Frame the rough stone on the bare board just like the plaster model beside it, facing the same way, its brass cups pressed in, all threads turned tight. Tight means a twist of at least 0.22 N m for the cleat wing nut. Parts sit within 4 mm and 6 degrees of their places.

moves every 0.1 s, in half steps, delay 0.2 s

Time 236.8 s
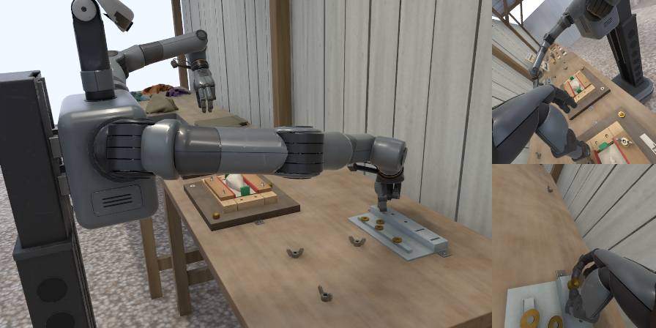C519 R589631521501600500538500592006t518530606i525561607m506544566r487541559e522559437 L457576641500600500464500593070t516497623i527410625m506410625r487460566e391532604

R496478505t500501500m500501498r500501499
R488466508500498500500
R473460514500496500500t500504499i499495499r500501499
R448464522500492500500
R428470531500488500500t501505499e499466479 Le500502500
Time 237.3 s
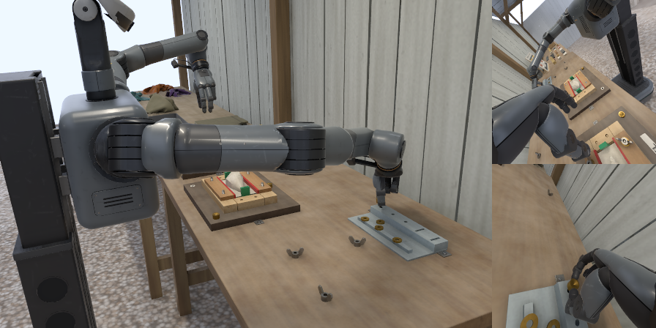C519 R586625523500600500537500593007t517530607i525561608m506545564r487542557e522555435 L457576641500600500464500593070t516497623i527410625m506410625r487460566e391532604

R414478538500486500500i499495498e499466486
R406480541500484500500t501506498e499474492
R404480543500484500500e498476496
R403482541499484502500
R406482541502484501500
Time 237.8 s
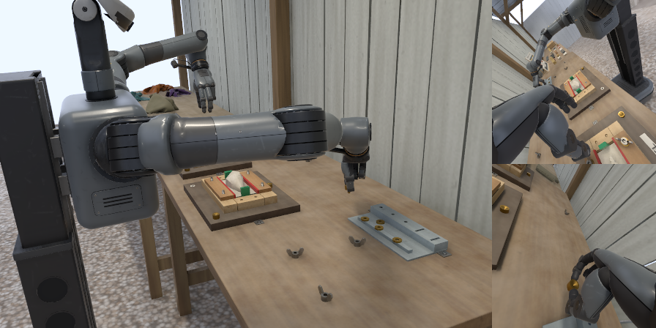C519 R563618534501600500524500597006t517530608i525560608m506545564r486542556e522547432 L457576641500600500464500593070t516497623i527410625m506410625r487460566e391532604

R404484540502484501500
R403482541500484500500
R404480543500484500500e498480524
R403482544499484502500
R406482541499486502500
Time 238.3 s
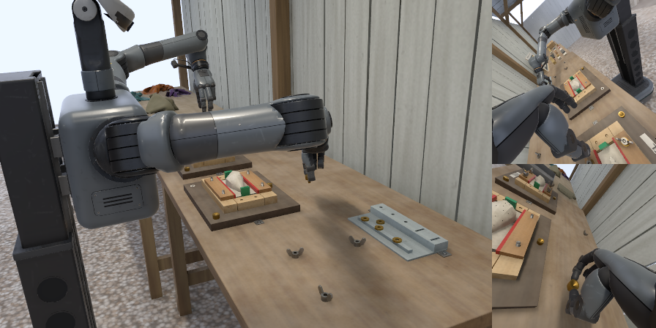C519 R536613545501600500509500600006t516530608i525560608m506545564r486542556e521543435 L457576641500600500464500593070t516497623i527410625m506410625r487460566e391532604

R403482541502484501500
R403482541502484501500
R403482541500484500500
R404484543500484500500e491486552
R404490543500484500500
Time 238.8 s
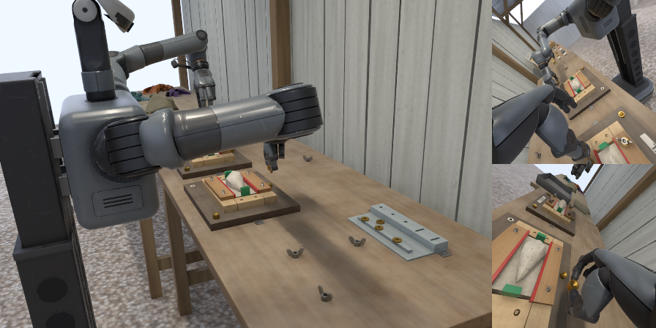C519 R509608557500600500494500600006t516530608i525560608m506545564r486542556e520541446 L457576641500600500464500593070t516497623i527410625m506410625r487460566e391532604

R403494541500484500500
R403496541502484501500
R404500543502486501500
R406506541500486500500
R404514540500484500500e471506567
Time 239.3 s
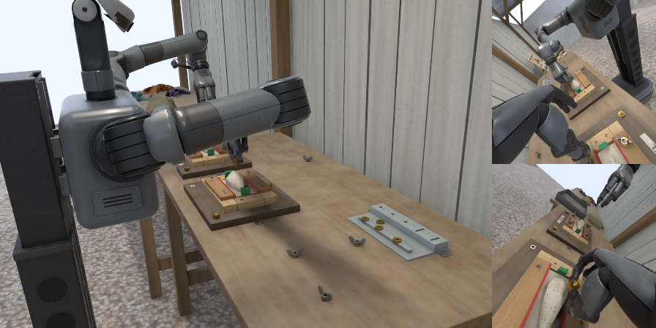C519 R483607569500600500479500598006t516530608i525560608m506545564r486542556e516540462 L457576641500600500464500593070t516497623i527410625m506410625r487460566e391532604

R407524540502484501500
R410534539502486501500
R418540536502486501500
R428542531500488500500
R448544522500492500500
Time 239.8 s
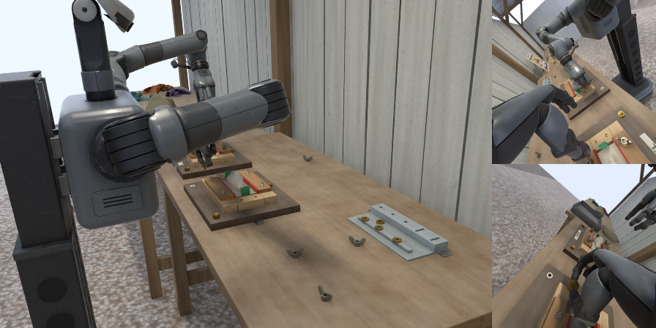C519 R458614580500600500465500594006t516530608i525560608m506545564r486542556e507545480 L457576641500600500464500593070t516497623i527410625m506410625r487460566e391532604

R469544513502496501500t503506498i500494497
R488538505502498501500
R497528500e495510506
R501518498
R500508500
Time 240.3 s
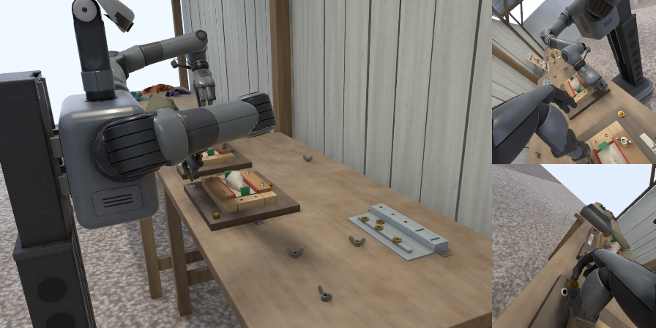C519 R450625584500600500461500592006t518529608i525560608m506545564r486542556e502552486 L457576641500600500464500593070t516497623i527410625m506410625r487460566e391532604

hold
hold
R501498498502500501500
R503500500502500504500
R504502498502500510500
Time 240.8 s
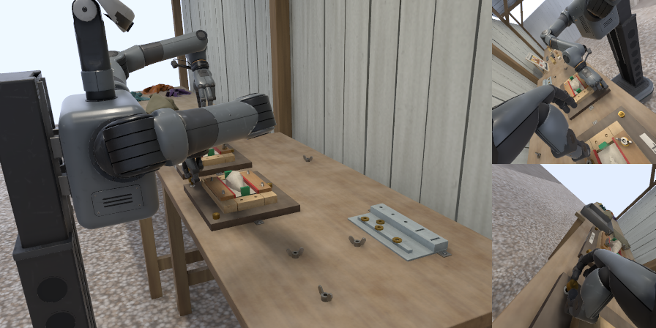C519 R450626584499600500461499592006t518529608i525560608m506545564r486542556e502552486 L457576641500600500464500593070t516497623i527410625m506410625r487460566e391532604

R504502498504500514500
R503506500502500510500
R503508500502500504500
R500508500
R500504500
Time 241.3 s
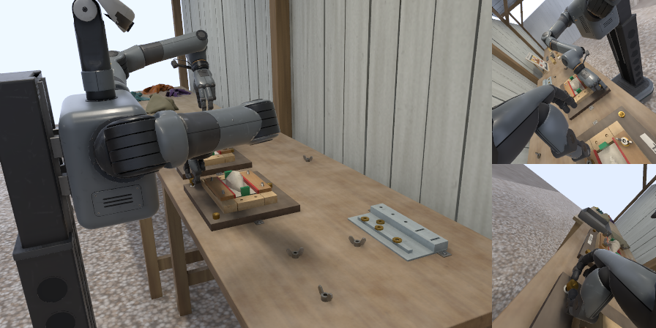C519 R450628584491600503462494592006t518529608i525560608m506545564r486542556e504556484 L457576641500600500464500593070t516497623i527410625m506410625r487460566e391532604

hold
hold
R500504500
R500508500
R498508499
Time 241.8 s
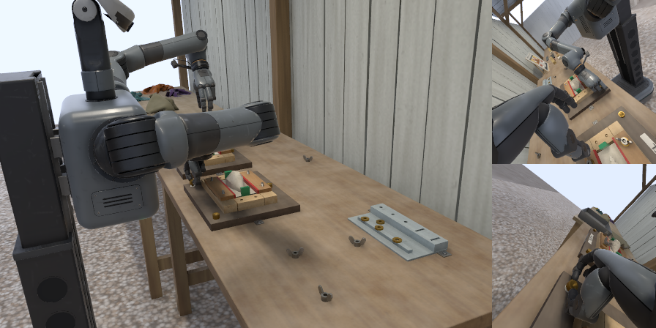C519 R450629584491600503462494592006t518529608i525560608m506545564r486542556e504556484 L457576641500600500464500593070t516497623i527410625m506410625r487460566e391532604

R498508499
hold
hold
hold
R501502498t500505499i499496499
Rt500502500i500499500
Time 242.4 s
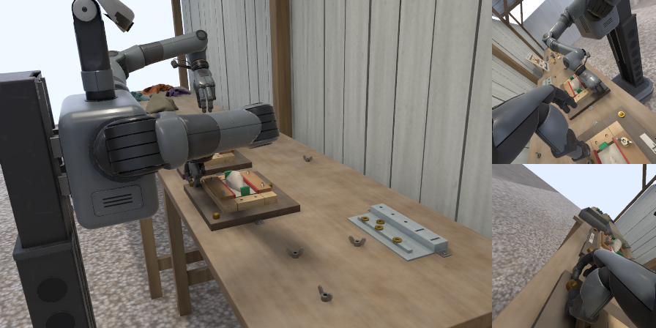C519 R450630584491600503462494592006t518529608i525560608m506545564r486542556e504557484 L457576641500600500464500593070t516497623i527410625m506410625r487460566e391532604

Rt500499500i500501500
R500500500t500498500
R500498500t500497500i500502500
R500492500t500497500i500502500
R500486500498502496500t500496500i500506500m500500502r500499502
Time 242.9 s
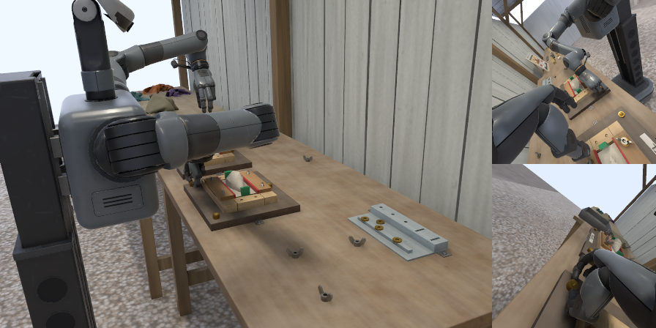C519 R450630584491600503462494592009t518527608i525561608m506545564r486542556e504557484 L457576641500600500464500593070t516497623i527410625m506410625r487460566e391532604

R497480500496502489500t500498500m500499505r500499505
R497484500495500488500m500498507r500500506
R497492500496500489500i500502500m500499507r500499506
Rm500500506r500499505
Rr500499504
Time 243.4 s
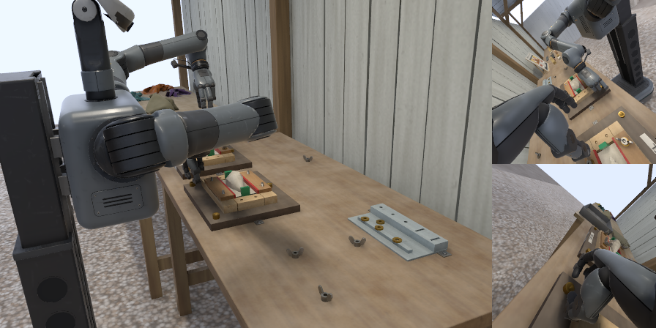C519 R450626584499600500462500593014t518524608i526567608m506543571r487541562e502553486 L457576641500600500464500593070t516497623i527410625m506410625r487460566e391532604

hold
hold
Rt500503500i500498501
Rt500505500i500496501
Ri500495500
Ri500494500
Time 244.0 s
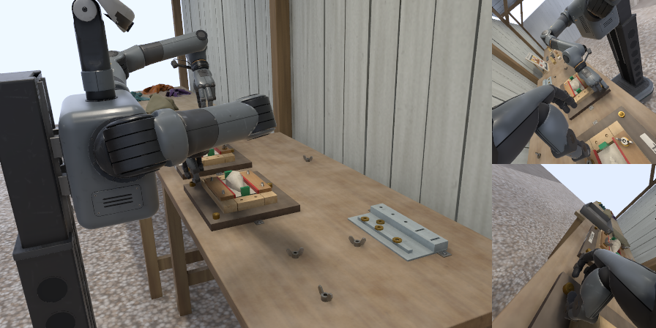C519 R450626584500600500462500593013t518526608i526567609m506544574r487540566e502553486 L457576641500600500464500593070t516497623i527410625m506410625r487460566e391532604

Ri500495500
Rt500501500
Rt500502500
Rt500503500
Rt500501499i500497499
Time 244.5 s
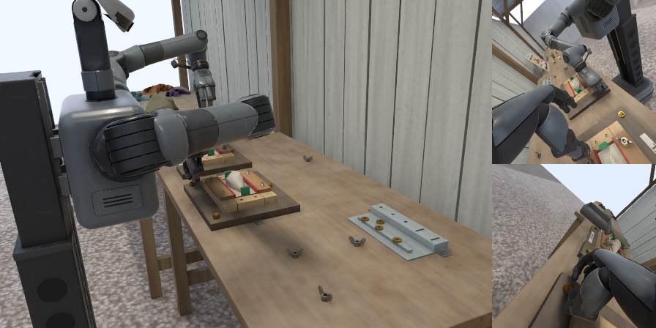C519 R450626584500600500462500593005t518530608i525560609m506544574r487540566e502553486 L457576641500600500464500593070t516497623i527410625m506410625r487460566e391532604

Rt500508496i499491495m500500498r500500498
Rt500501499i500498499m500500501r500500501
Rt499500501i500504501m500500501r500500501
R500504500
R500508500t500499501
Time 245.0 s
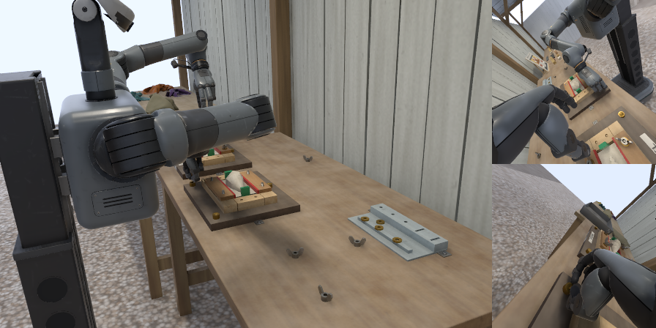C519 R450626584500600500462500593000t518535606i525555607m506544574r487540566e502553486 L457576641500600500464500593070t516497623i527410625m506410625r487460566e391532604

R500512500
R503516500
R501518498
R500524500
R500530500t499498503
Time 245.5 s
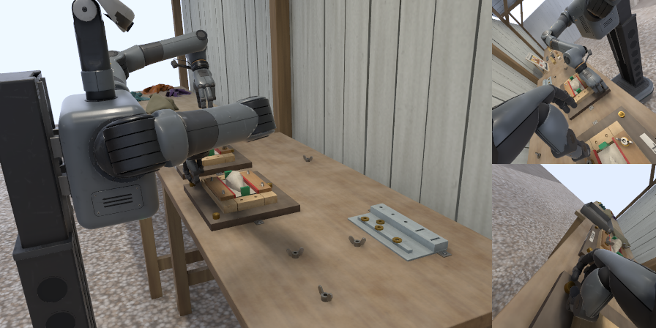C519 R450628584500600500462500593001t518534606i525560608m506544575r487540567e502554486 L457576641500600500464500593070t516497623i527410625m506410625r487460566e391532604

R502534501t500502502i500497499m500500499r500500499
R500536503m500500498r500500498
R500536503497500500500i500496498m500500497r500500497
R500536503t500503503
Ri499495498m500500498
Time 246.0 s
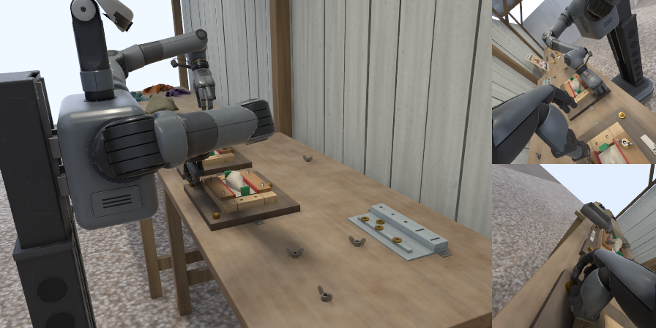C519 R450630583499600501462499593001t518534602i525560608m506544573r487541565e501555486 L457575640500600500464500593070t516497623i527410625m506410625r487460566e391532604

Rt500504503i499494498r500500499
Rt500505504
Rt501506503i500493497
Rt501506502
Rt501503503i500496498m500500501
R500532503t500496505i500502500m500500502r500500502
R500526503t500492506i501507501m500500504r500500503
R499518502500500500500t500491507i501507502r500500503
R500504500t499490508e503492497
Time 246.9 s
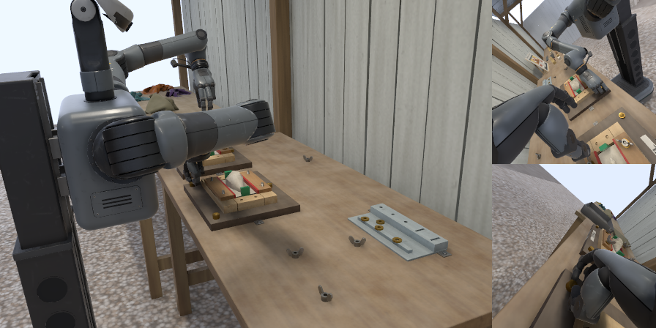C519 R450630583499600500462500592002t518534601i525561607m506544573r487540564e501555486 L457575640500600500464500593070t516497623i527410625m506410625r487460566e391532604

R500490497t499490507e504484495
R504476495t499489507
R509460492t500491505
R523450485502504501500t500501500
R538450477500508500500t500504498 L501500498
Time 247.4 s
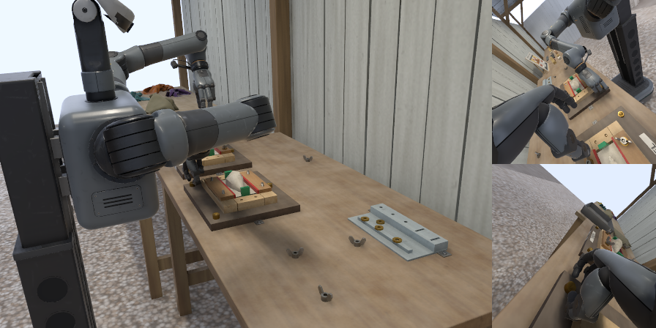C519 R451626583499600500462500592017t517522609i526567609m506544575r487540566e503551485 L457576641500600500464500593070t516497623i527410625m506410625r487460566e391532604

R555454468500510500500
R567458460500512500500t500502499
R578464453500514500500e537472437
R583474450498514499500e534472432 L498500499
R588484448498514499500e530482429
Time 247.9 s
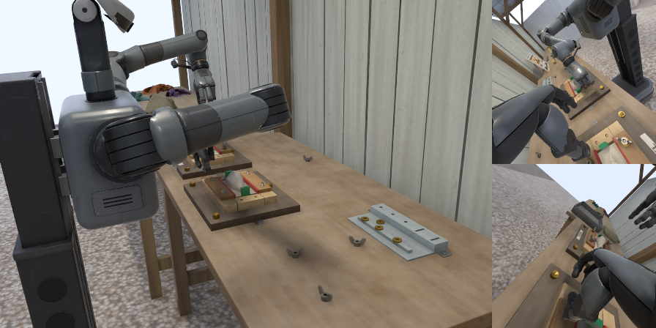C519 R465613575499600501470499595014t517525608i526567609m506544575r487540566e513544471 L457576641500600500464500593070t516497623i527410625m506410625r487460566e391532604

R588492448500516500500e526488428
R588498448500516500500
R589502446497516500500 L501500498
R589504446497516500500
R588506448498516499500
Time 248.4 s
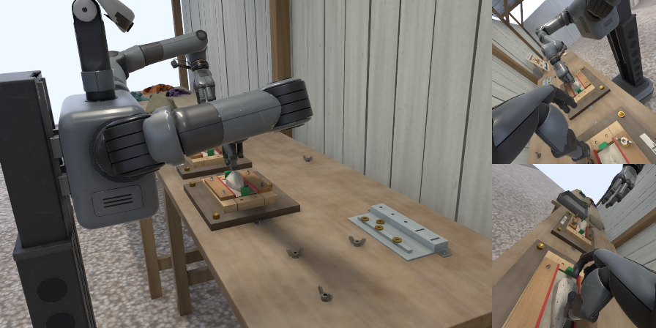C519 R489610561499600501485499599014t517525608i526567609m506544575r487540566e519541451 L457576641500600500464500593070t516497623i527410625m506410625r487460566e391532604

R586512450500516500500
R586516450500516500500e502498447
R588520448498516499500
R586518450498514499500
R586520450500514500500
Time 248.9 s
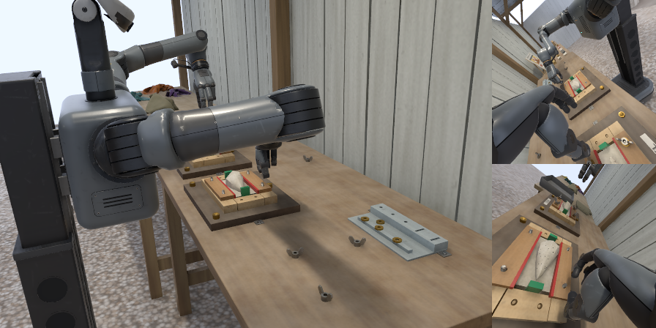C519 R513613546499600501501499600014t517525608i526567609m506544575r487540566e521541434 L457576641500600500464500593070t516497623i527410625m506410625r487460566e391532604

R588520448500516500500
R588520448498516499500
R586520450498516499500e496504471
R588520448500516500500e495500472
R588520448500516500500
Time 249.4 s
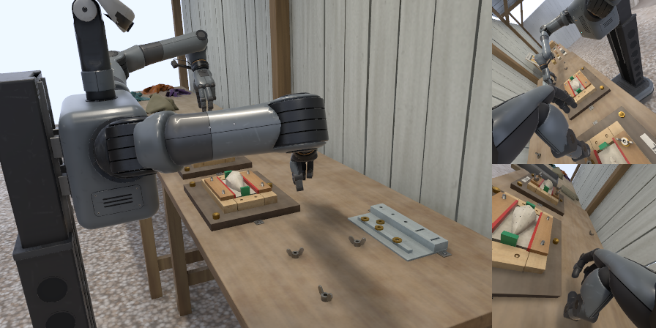C519 R537618532500600500515500599014t517525608i526567609m506544575r487540566e520543423 L457576641500600500464500593070t516497623i527410625m506410625r487460566e391532604

R586520450500516497500
R586520450500516497500
R583520450500514500500
R577516455500514500500
R563514462498512499500e502506501
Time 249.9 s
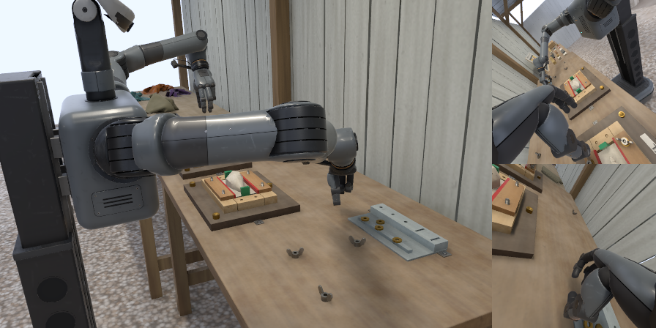C519 R561624518500600500530500595014t517525608i526567609m506544575r487540566e519546418 L457576641500600500464500593070t516497623i527410625m506410625r487460566e391532604

R547510472498508499500
R530506483500506500500
R512504492
hold
hold
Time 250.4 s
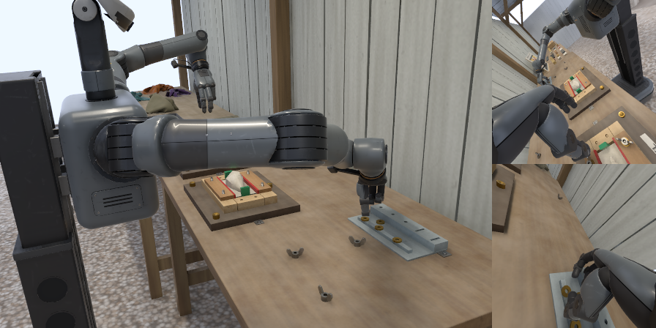C519 R575627510500600500538500593014t517525608i526567609m506544575r487540566e520548418 L457576641500600500464500593070t516497623i527410625m506410625r487460566e391532604

hold
R500502500
R500506500
R500516500
R500524500
R500526500
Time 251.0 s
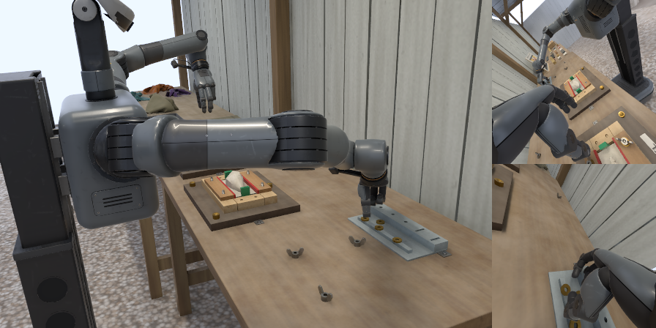C519 R575628510500600500538500593014t517525608i526567609m506544575r487540566e520549418 L457576641500600500464500593070t516497623i527410625m506410625r487460566e391532604

R500522500
R500514500
R500506500
Rt500501500
hold
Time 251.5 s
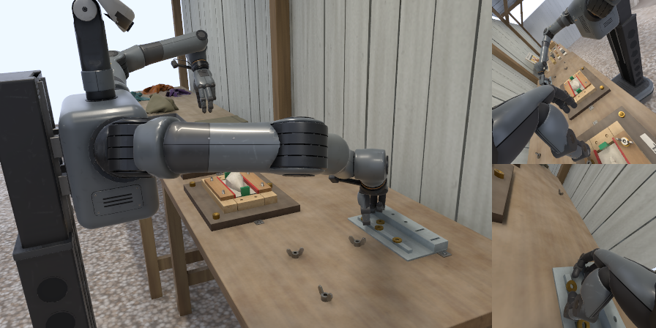C519 R575633510500600500538500593014t517525608i526567609m506544575r487540566e520551419 L457576641500600500464500593070t516497623i527410625m506410625r487460566e391532604

hold
Rt500504500i499495500
hold
Rt500504500i499495499
Ri500500499
hold
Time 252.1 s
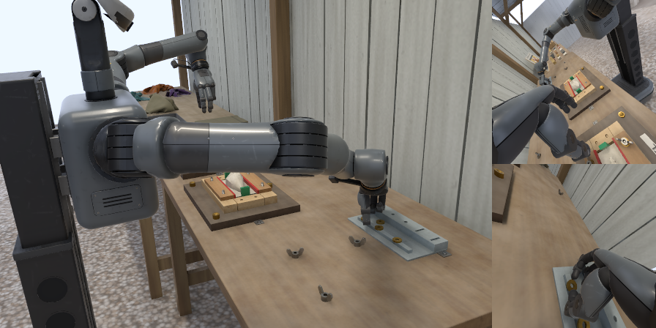C519 R575634510500600500538500593009t517528607i525564610m506544575r487540566e520551419 L457576641500600500464500593070t516497623i527410625m506410625r487460566e391532604

Rt500502501
Rt500502501
Rt500502501
Rt500502500
Rt500502500
hold
Rt500497500
Rt500499500i500497499m500500498r500500499
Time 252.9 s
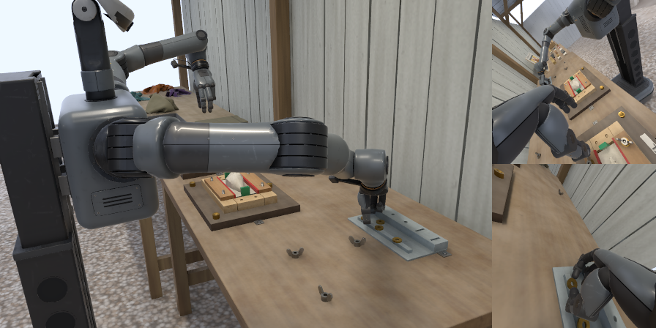C519 R575634510500600500538500593006t517531607i526565609m506544575r487540566e520551419 L457576641500600500464500593070t516497623i527410625m506410625r487460566e391532604

Rt501501499i500496498m500500497r500500497
Ri500496499m500500497
Rt500502500m500500497r500500497
Rm500500497r500500497
R498500499m500500497r500500497
R498496499m500500497r500500497
R498490499
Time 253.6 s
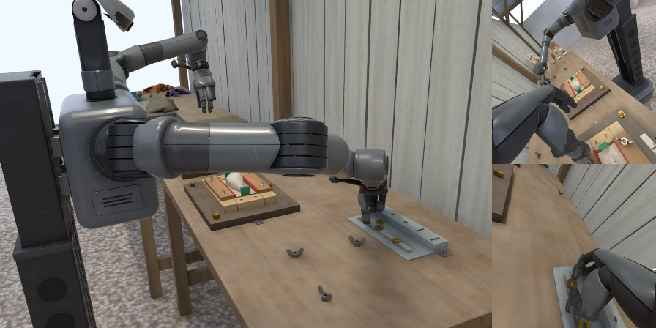C519 R575634510500600500538500592006t517532607i525564609m506544569r487541561e520551419 L457576641500600500464500593070t516497623i527410625m506410625r487460566e391532604

R493482502501498498500m500500497r500501498
R485474508501496498500
R471470520500490500500m500500499r500501500
R449472533500482500500m500500501e501480506
R432474545500476500500t500502499r500500501
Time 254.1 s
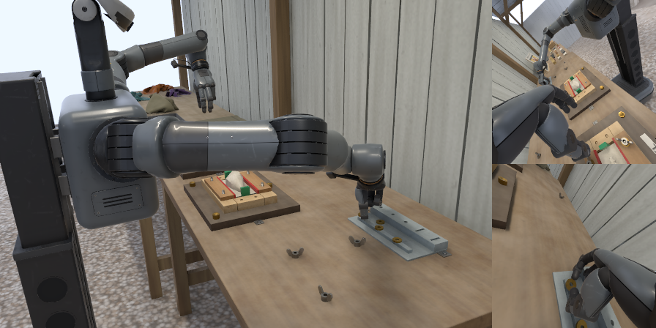C519 R571629512500600500534500594005t517532607i525562609m506544566r487542559e520549418 L457576641500600500464500593070t516497623i527410625m506410625r487460566e391532604

R424476551500474500500
R418478554500472500500
R417480553499472502500
R417480553499472502500i500498499e504488527
R417480553500472500500t501503499e504488532
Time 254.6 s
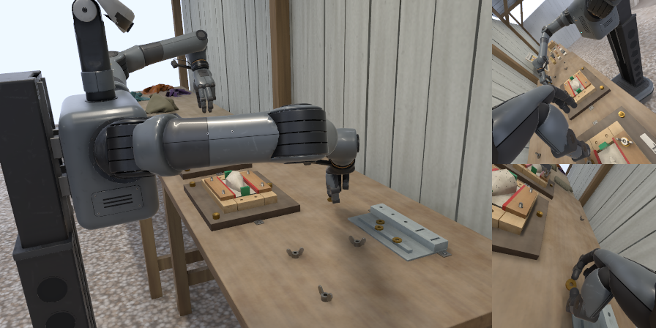C519 R551622525500600500510500599005t517532607i525562609m506544567r487542560e520546422 L457576641500600500464500593070t516497623i527410625m506410625r487460566e391532604

R417480553500472500500e505494535
R417480553499472502500e504494539
R418482554499474502500i500497499m500500499r500500499
R417484553502474501500
R420486553502472501500
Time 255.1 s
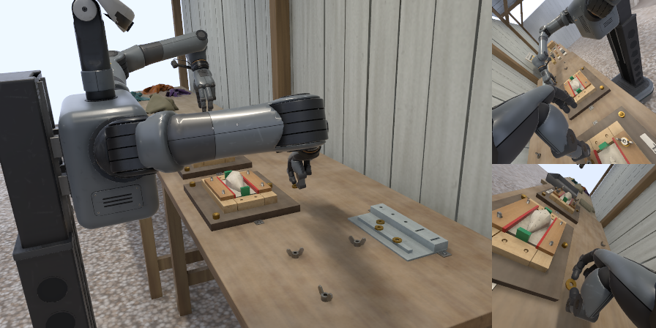C519 R527617540500600499484501599005t517532607i525562609m506544567r487542559e521544433 L457576641500600500464500593070t516497623i527410625m506410625r487460566e391532604

R422492550500474500500
R435500540500480500500
R456508528502486501500m500501499e497506534
R476510516502490501500
R491508505
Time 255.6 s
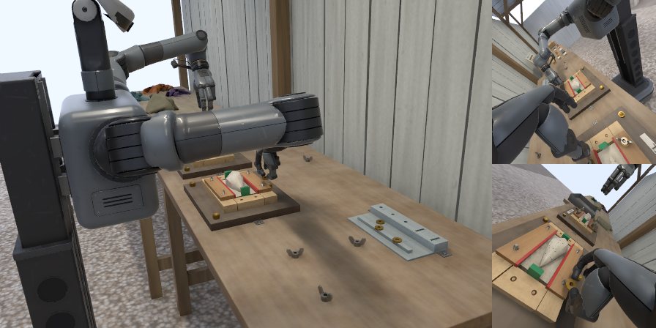C519 R509616553500600500463500593005t517532607i525562609m506544566r487542559e521546445 L457576641500600500464500593070t516497623i527410625m506410625r487460566e391532604

hold
hold
hold
hold
R502500501499500502500
R503502500496500505500
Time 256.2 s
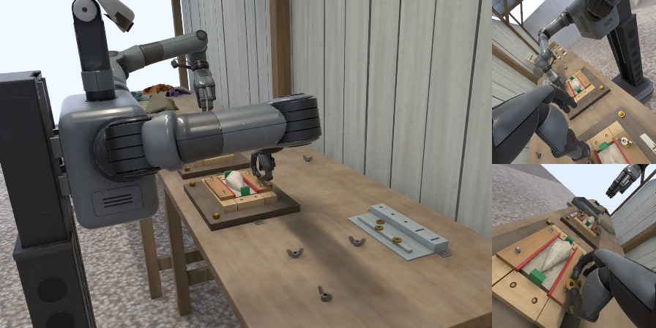C519 R508617553500600500461500592005t517532607i525562609m506545565r487542559e521546446 L457576641500600500464500593070t516497623i527410625m506410625r487460566e391532604

R506506499495500509500
R506510499495500509500
R503514500496500507500
R500518500
R500516500
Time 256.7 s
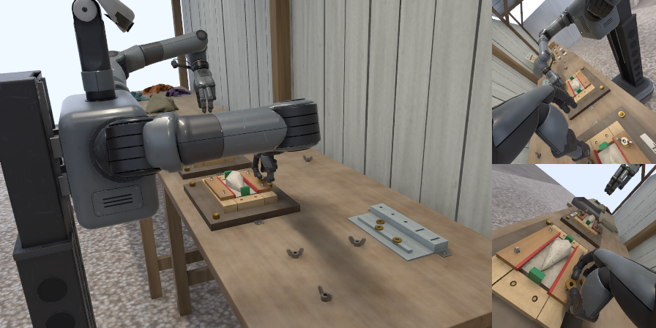C519 R508619553493600496461501592005t517532607i525562609m506545565r487542559e521550447 L457576641500600500464500593070t516497623i527410625m506410625r487460566e391532604

R500514500
R500510500
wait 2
Rt500502499i500499499
Rt500501500i500499500
Rt500499500i500501500
R500500500t500498500i500502500
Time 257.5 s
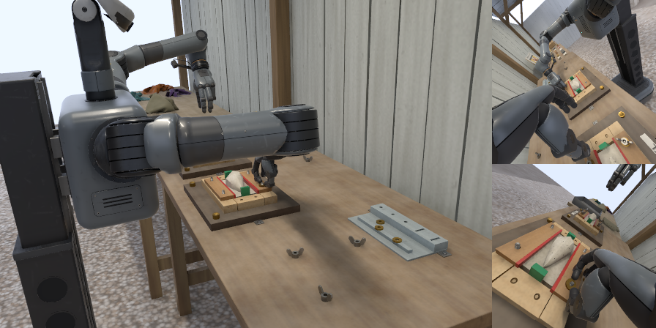C519 R508622553493600496461501592005t517532607i525562608m506545565r487542559e521551448 L457576641500600500464500593070t516497623i527410625m506410625r487460566e391532604

Rt500497500i500503500
R500496500t500495500i500504500m500500501r500500501
R501486498t500495500i500504500m500499505r500499504
R505478494500502500500m500500506r500499505
R517476486500506500500t500498501m500500506r500499505
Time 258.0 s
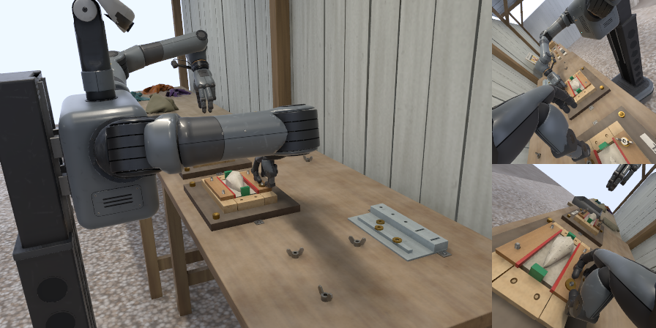C519 R508621553493600496461501592012t517527607i526567608m506544567r487541560e521551448 L457576641500600500464500593070t516497623i527410625m506410625r487460566e391532604

R532478474501510498500m500500505r500500504e503478469
R552486460501516498500e503478456
R568494447500520497500
R577502436500524497500r500500501
R582506433501526498500
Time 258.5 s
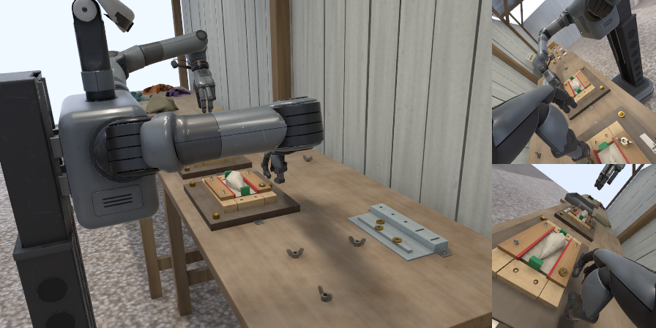C519 R519617545494600497473501596015t517525608i526568608m506544574r487541566e522546438 L457576641500600500464500593070t516497623i527410625m506410625r487460566e391532604

R585508433501526498500e495492441
R583508434500526497500
R582506436500526497500
R581510434500526497500
R583510434501526496500
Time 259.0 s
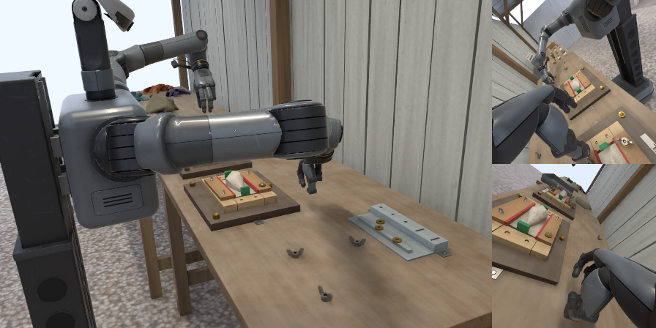C519 R542619526495600500498500600015t517525608i526568608m506544574r487540567e520545421 L457576641500600500464500593070t516497623i527410625m506410625r487460566e391532604

R583512434500526497500e490498465
R582516436500526497500e492496475
R581518437500526497500
R578520438500524497500
R573522441498522496500
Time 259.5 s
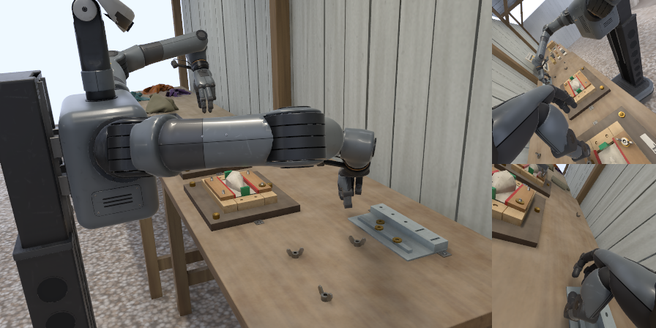C519 R565623508498600501523500597015t517525608i526568608m506544574r487540567e518546412 L457576641500600500464500593070t516497623i527410625m506410625r487460566e391532604

R560520453498520496500
R544514466500514497500
R525508479500508500500
R510504491500504500500
R504500498
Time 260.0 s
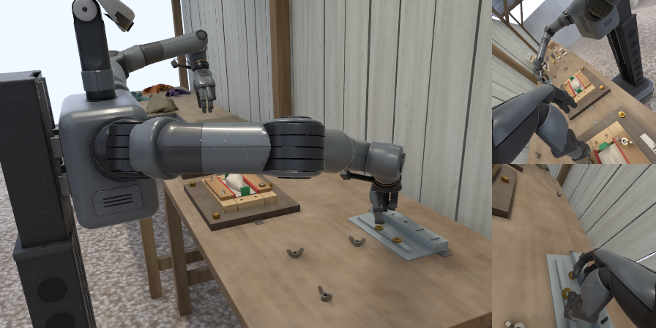C519 R580627497500600500537500593015t517525608i526568608m506544574r487540567e517549410 L457576641500600500464500593070t516497623i527410625m506410625r487460566e391532604

hold
hold
R499504502
R498508499
R498516499
R500522500e502502507
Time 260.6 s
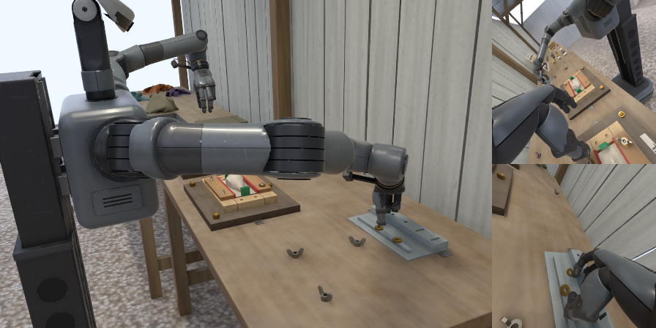C519 R580628496500600500538500593015t517525608i526568608m506544574r487540567e517550410 L457576641500600500464500593070t516497623i527410625m506410625r487460566e391532604

R499526502
R500522500
R498514499
R500506500
hold
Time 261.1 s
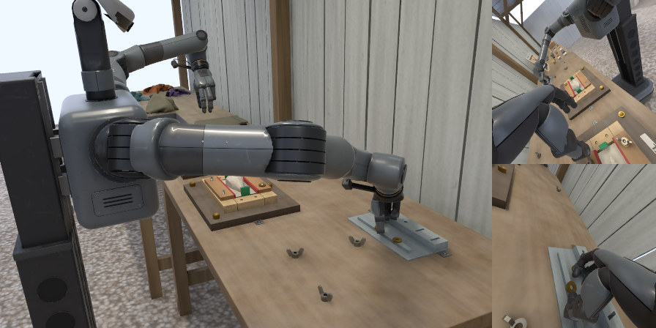C519 R580633496500600500538500593015t517525608i526568608m506544574r487540567e518551412 L457576641500600500464500593070t516497623i527410625m506410625r487460566e391532604

hold
hold
Rt500505500i499496500
hold
Ri499496500
R500504500i500496500
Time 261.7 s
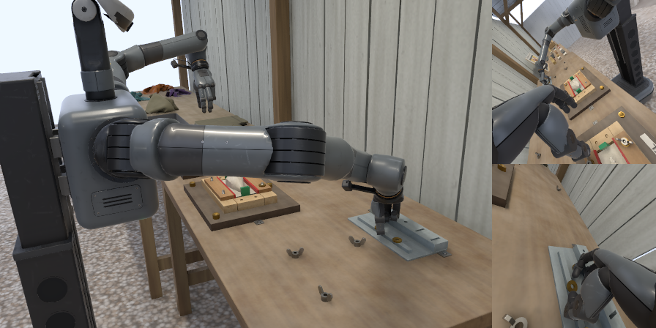C519 R580633496500600500538500593011t517527607i526565608m506544574r487540567e518551412 L457576641500600500464500593070t516497623i527410625m506410625r487460566e391532604

Ri500501500
Rt500502500i500501500
Rt500502501
Rt500503501
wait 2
Rt500498500
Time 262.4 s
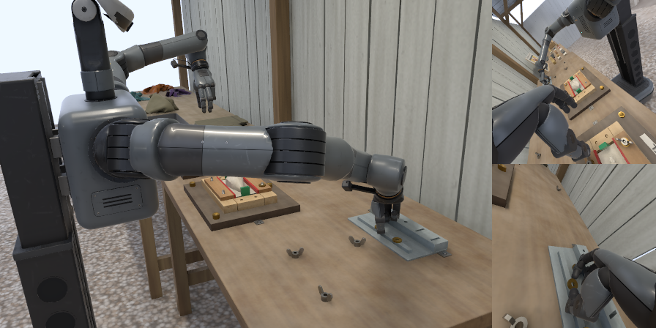C519 R580633496500600500538500593006t517532607i526565609m506544574r487540567e518551412 L457576641500600500464500593070t516497623i527410625m506410625r487460566e391532604

Rt501500499i500497499m500500499r500500499
Rt501501499m500500497r500500497
Ri500497499
Rt500502500i500497499m500500497r500500497
Rm500500497r500500497
Rm500500497r500500497
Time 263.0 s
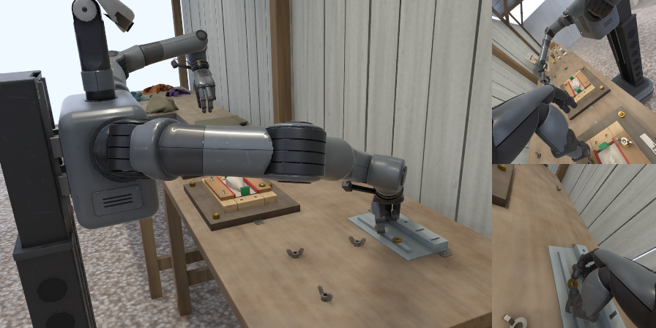C519 R580634496500600500538500593006t518531606i525564608m506544571r487541564e518551412 L457576641500600500464500593070t516497623i527410625m506410625r487460566e391532604

R498502499m500500497r500500497
R498498499m500500497r500500497
R500492500
R495482503
R487472513500498500500m500500499r500502499
